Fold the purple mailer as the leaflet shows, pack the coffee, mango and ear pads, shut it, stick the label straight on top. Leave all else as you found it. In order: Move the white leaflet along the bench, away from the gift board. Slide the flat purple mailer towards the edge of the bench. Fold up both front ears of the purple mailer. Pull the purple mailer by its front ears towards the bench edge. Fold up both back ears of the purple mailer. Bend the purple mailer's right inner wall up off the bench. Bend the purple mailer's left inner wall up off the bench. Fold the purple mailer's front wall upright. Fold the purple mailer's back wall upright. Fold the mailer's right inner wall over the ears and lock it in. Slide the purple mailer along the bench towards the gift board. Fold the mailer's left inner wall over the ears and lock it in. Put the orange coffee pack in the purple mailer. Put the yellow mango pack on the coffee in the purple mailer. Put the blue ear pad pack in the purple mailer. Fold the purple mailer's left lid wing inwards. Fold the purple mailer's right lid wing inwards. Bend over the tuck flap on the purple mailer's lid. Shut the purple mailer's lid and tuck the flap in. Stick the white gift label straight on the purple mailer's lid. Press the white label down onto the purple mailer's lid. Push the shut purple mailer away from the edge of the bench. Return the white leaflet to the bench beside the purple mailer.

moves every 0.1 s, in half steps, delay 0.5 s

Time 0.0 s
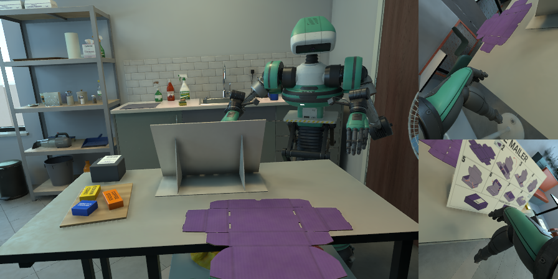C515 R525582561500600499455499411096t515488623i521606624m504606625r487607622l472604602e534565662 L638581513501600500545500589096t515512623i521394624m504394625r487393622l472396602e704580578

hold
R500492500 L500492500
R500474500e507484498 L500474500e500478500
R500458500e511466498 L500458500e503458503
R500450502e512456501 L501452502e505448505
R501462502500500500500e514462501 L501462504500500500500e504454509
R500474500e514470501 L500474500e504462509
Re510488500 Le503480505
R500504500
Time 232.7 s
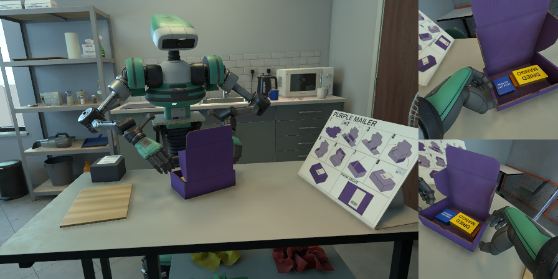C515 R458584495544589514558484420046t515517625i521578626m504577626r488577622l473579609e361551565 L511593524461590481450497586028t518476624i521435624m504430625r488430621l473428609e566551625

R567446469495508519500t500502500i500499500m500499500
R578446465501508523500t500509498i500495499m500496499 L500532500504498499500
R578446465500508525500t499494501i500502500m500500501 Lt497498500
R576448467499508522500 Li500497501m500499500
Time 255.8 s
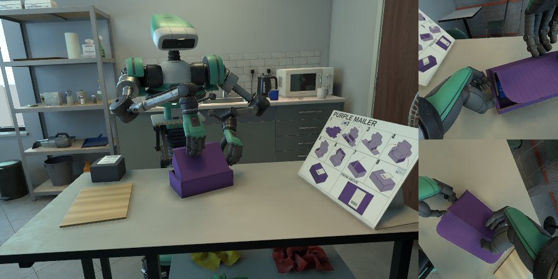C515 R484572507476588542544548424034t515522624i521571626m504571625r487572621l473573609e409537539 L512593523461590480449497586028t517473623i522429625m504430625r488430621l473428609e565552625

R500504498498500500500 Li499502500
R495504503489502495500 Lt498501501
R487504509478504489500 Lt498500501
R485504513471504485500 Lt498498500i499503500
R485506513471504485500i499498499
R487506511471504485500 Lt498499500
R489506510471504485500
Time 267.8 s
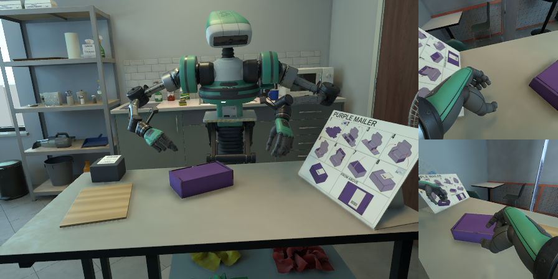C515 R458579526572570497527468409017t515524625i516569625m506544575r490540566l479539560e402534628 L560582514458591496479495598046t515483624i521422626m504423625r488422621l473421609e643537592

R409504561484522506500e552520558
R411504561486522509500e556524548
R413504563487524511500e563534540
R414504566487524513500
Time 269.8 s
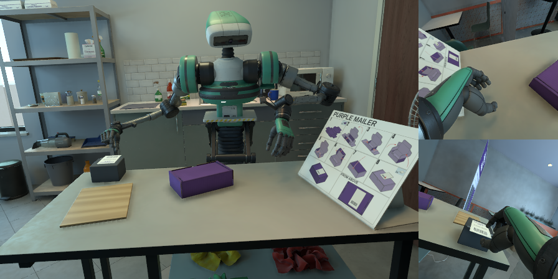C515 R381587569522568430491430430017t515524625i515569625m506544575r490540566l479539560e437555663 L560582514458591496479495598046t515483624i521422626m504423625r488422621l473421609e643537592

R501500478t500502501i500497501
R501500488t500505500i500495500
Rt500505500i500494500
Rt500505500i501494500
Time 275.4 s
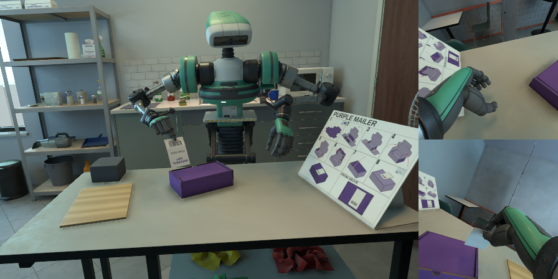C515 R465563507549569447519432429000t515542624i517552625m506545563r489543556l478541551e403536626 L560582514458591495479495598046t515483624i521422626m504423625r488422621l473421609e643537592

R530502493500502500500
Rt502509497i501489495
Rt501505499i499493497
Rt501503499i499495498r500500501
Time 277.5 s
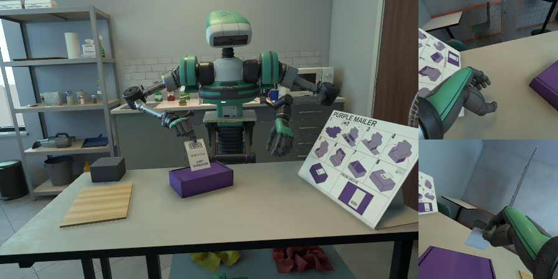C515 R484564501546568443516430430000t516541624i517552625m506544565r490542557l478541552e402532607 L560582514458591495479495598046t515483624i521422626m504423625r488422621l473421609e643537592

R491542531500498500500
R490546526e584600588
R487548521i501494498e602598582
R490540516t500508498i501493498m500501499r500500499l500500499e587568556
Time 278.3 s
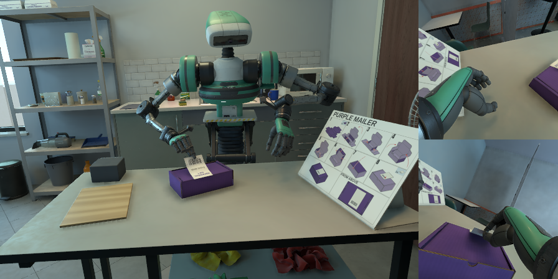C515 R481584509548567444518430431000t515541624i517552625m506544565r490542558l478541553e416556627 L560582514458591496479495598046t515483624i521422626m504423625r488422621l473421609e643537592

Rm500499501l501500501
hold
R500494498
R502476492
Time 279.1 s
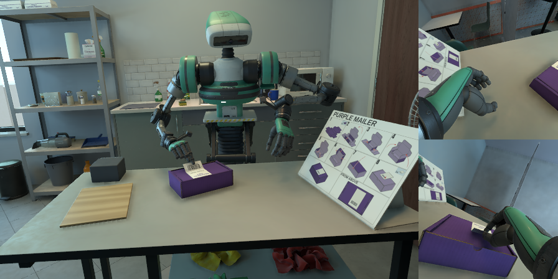C515 R479590511547567443518430431000t516540624i517552625m506544565r490542557l478541553e428565634 L560582514458591495479495598046t515483624i521422626m504423625r488422621l473421609e643537592

R512460468e476450439
R509458478t501505498i501495498e483460459
R499458494500496500500t501505499e485466484
R492484506e494490509
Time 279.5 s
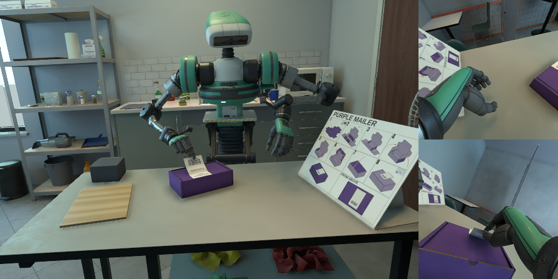C515 R481582508548567443518429432000t515541624i517552625m506544565r490542558l478541553e413552624 L560581514458591495479495598046t515483624i521422626m504423625r488422621l473421609e643537592

R492522515e510528527
R492544523499498498500e526556547
R491544531e543576570
R486546532e573598589
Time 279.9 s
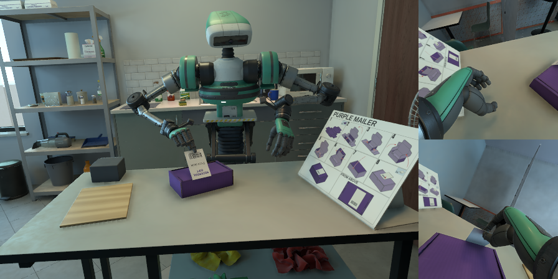C515 R483573502547568444519430431000t516541624i517552625m506544565r490542558l478541553e404539610 L560582514458591496479495598046t515483624i521422626m504423625r488422621l473421609e643537592

R482550531e596602589
R484548525t501506498i501493498e589576568
R490544518m500501499l500500499e568548541
R496528509t501505498i501494498e539526519
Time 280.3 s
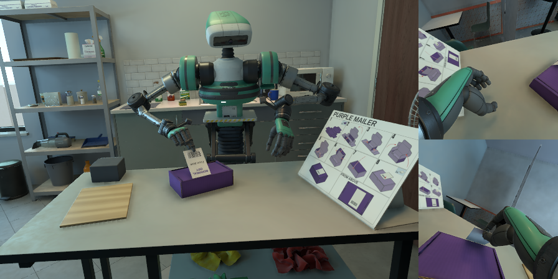C515 R482575505549567445520430432000t516541624i517552625m506544565r490542558l478541553e406542616 L560582514458591496479495598046t515483624i521422626m504423625r488422621l473421609e643537592

Re513508505
Rl501500501
Ri500495498m500499501
hold
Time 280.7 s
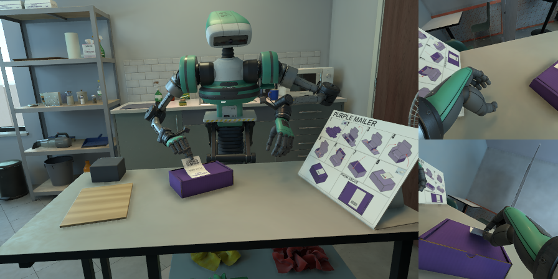C515 R478586511549568444520430432000t516541624i517553625m506544565r490542558l478541553e423561633 L560582514458591495479495598046t515483624i521422626m504423625r488422621l473421609e643537592

hold
R501496496509494504500t501503499i501497499
R502492492517490506500t500501500i500499500
R500494490521488507500t500499500i500501500e413424436
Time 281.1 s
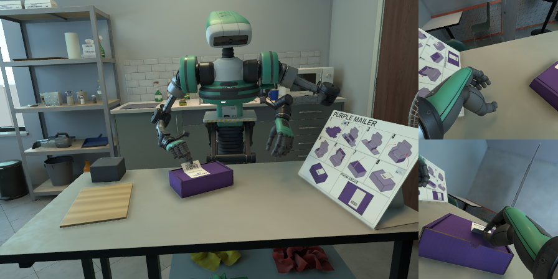C515 R477589513548568444520430432000t516541624i517552625m506545564r490542557l478541552e428565636 L560581514458591495479495598046t515483624i521422626m504423625r488422621l473421609e643537592

R500496492523488508500e431430436
R500496492524490510500t500499500i500501500e450440443
R502496492526492512500t500501500i500500499e474464453
R502496490528492513500t500496500i500504500e493486459
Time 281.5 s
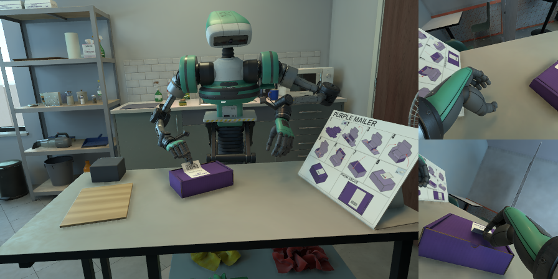C515 R478589512549569447521432430000t516541624i517552625m506544565r490542558l479541553e424562633 L560582514458591495479495598046t515483624i521422626m504423625r488422621l473421609e643537592

R502498490528492511500t499496500m500500501r500499502l500499501
R502500490528492511500t499489500i499509501m500499503r500498503l500498502
R502502490528492511500t498493500i499504500m500498504r500498503l501498503
R502504490528496513500t498488500i499508500m500498504r500498503
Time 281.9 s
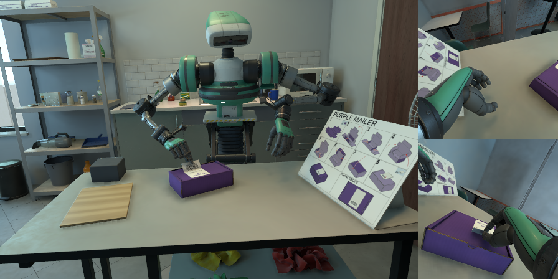C515 R478589511548580463532445423000t516539624i517553625m506544565r490542558l479541553e409548620 L560582514458591496479495598046t515483624i521422626m504423625r488422621l473421609e643537592

R504504491527498515500t498493500i499503500m500499503r500500502l501499502
R504504491527500515500t498490499i499507500m500500502r500500502l500500502
R504506493527500515500i499504500m500500502r500500502l500500502
R503508495524500512500t499492499i500506500m500501502r500500502
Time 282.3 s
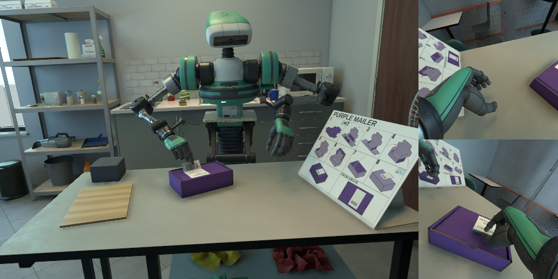C515 R479589510542589484541465416001t517535624i516558625m506544567r490541559l478540554e408546612 L560582514458591495479495598046t515483624i521422626m504423625r488422621l473421609e643537592

R501508496520500511500t499493500i500505500r500500502l500500502
R500508500515500508500t500493500i500506500m500501501
R499508504509500504500t500494500i500505500m500501501r500501502
R496506507t501494500i500506500
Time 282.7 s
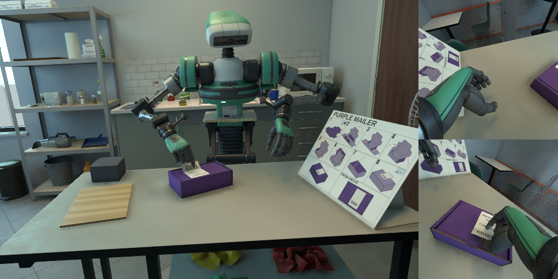C515 R479590509533594504545488412015t515523624i515565625m507542571r490540562l479538557e412548602 L560582514458591495479495598046t515483624i521422626m504423625r488422621l473421609e643537592

R496506507t501500501i500508500
R498506508t501503501i499508500
R498506508t500501501i499510501
R498506508i499510501
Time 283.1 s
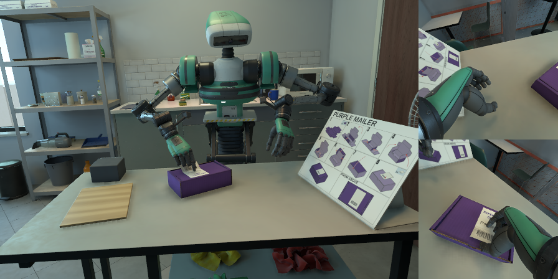C515 R479592508526595519546505411026t514516623i515571625m507543573r490540565l478539559e415548595 L560582514458591496479495598046t515483624i521422626m504423625r488422621l473421609e643537592

R496506507t500499500i499510500
R497508505t500497500i499512500
R499508506i499511500
Ri499511500
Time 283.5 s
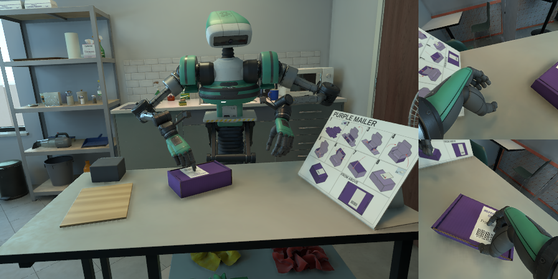C515 R479592509525595520545507411033t515512624i516577625m507544574r490541566l478539559e414548595 L560582514458591495479495598046t515483624i521422626m504423625r488422621l473421609e643537592

hold
R500508500
hold
hold
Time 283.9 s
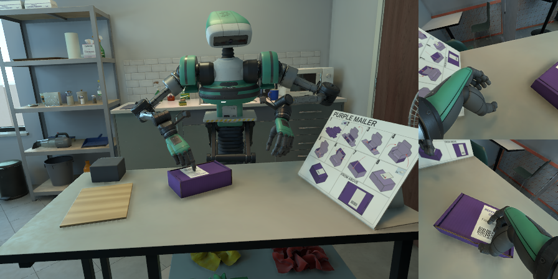C515 R478592511525595520545506411036t515512624i515582625m507544574r490541566l478539559e414547596 L560581514458591495479495598046t515483624i521422626m504423625r488422621l473421609e643537592

R500494498t501496500i500512498
R505482497500500502500t501494500i500514498
R526484486492498508500t500495500i500504499
R544496478484496517500i500495501
R549506475481496518500i500493501
R540510479482498514500i500495501
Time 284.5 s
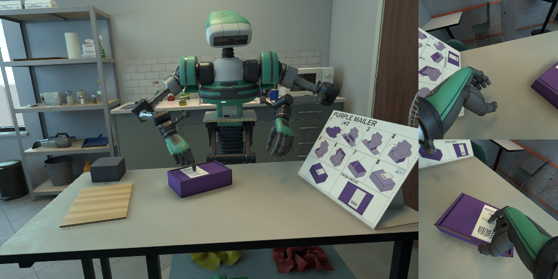C515 R478592511525595519545506411040t515510624i515585626m507544574r490541566l478539559e413547597 L560581514458591495479495598046t515483624i521422626m504423625r488422621l473421609e643537592

R522518487490498508500
R507522496
R500516500
hold
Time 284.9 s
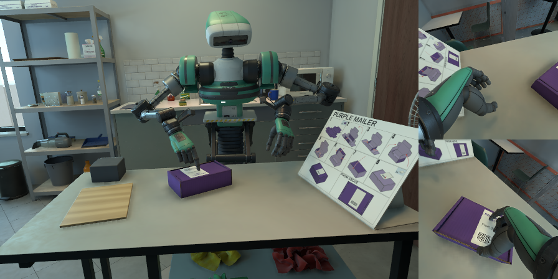C515 R483590508519597514546504412050t515504624i515595624m507544574r490541566l478539559e416548593 L560582514458591495479495598046t515483624i521422626m504423625r488422621l473421609e643537592

hold
hold
R498500501i500502500
R492488500
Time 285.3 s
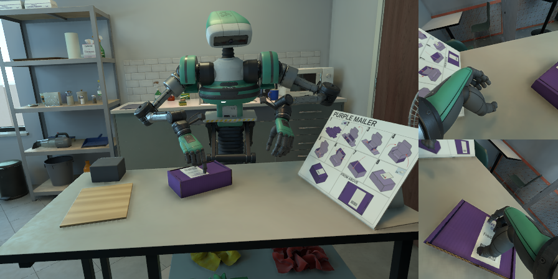C515 R488592504512599506548499412047t515504624i515588625m507544574r490541566l478539559e419551590 L560581514458591495479495598046t515483624i521422626m504423625r488422621l473421609e643537592

R472486487i500502500
R454490477i501500500
R449498473i500499500
R456506477
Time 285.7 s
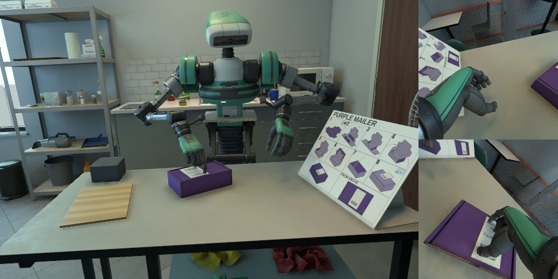C515 R488592505513599505548498412047t515504624i515588625m507544574r490541566l478539559e419551591 L560581514458591495479495598046t515483624i521422626m504423625r488422621l473421609e643537592

R472514487
R491520496
R500516500
hold
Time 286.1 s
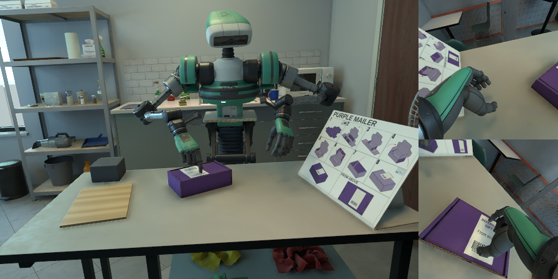C515 R483590502512599507548500412049t515504624i515591625m507544574r490541566l478539559e418549590 L560582514458591496479495598046t515483624i521422626m504423625r488422621l473421609e643537592

hold
Ri500501500
R500512502502500500500i500502500
R499512504497502497500
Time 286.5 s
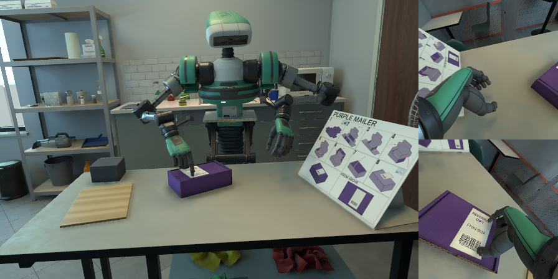C515 R477592499512599506548500412048t515504624i515589625m507544574r490541566l478539559e417549590 L560581514458591495479495598046t515483624i521422626m504423625r488422621l473421609e643537592

R499510506491502496500
R499506506487502493500
R499506506487502493500
R499508504491502494500i500499500
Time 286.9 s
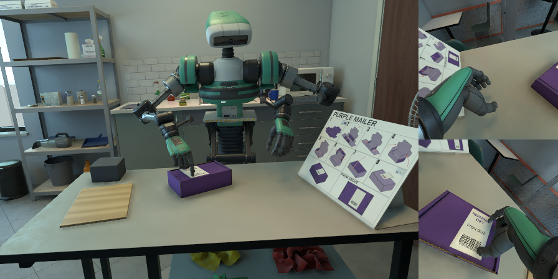C515 R477592499513599505548498412048t515504624i515589625m507544574r490541566l478539559e417549591 L560581514458591495479495598046t515483624i521422626m504423625r488422621l473421609e643537592

hold
Rt501501500
hold
R501508502
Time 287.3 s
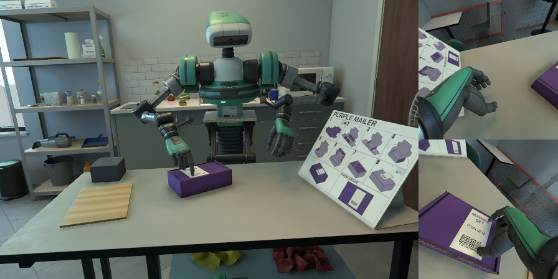C515 R477592499516599498546491412049t515503624i515591625m507544574r490541566l478539559e415549594 L560582514458591495479495598046t515483624i521422626m504423625r488422621l473421609e643537592

R503496505
R509484506t501501501
R527482515
R545492525
R551502529t499500500
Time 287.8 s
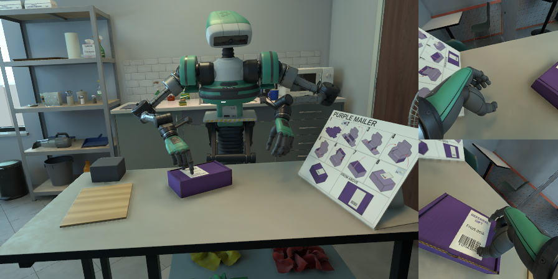C515 R476591499518598495545487412049t515503624i515590625m507544574r490541566l478539559e415549596 L560582514458591495479495598046t515483624i521422626m504423625r488422621l473421609e643537592

R546506523
R527516515
R509524504
R500516500
